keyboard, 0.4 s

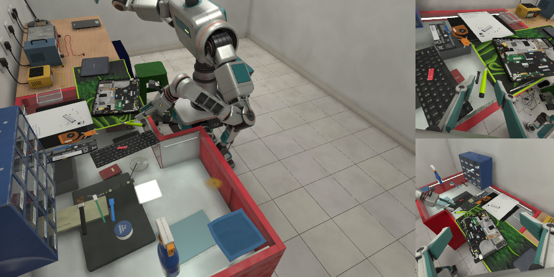R -459 390 1362, -19 53 -83, -98 -11 15, 144. L -274 711 926, -75 64 14, 19 0 98, 47. Camera 1595, 2 68 73, 100 -3 0

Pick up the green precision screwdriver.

L> a15 f36 w6 x19
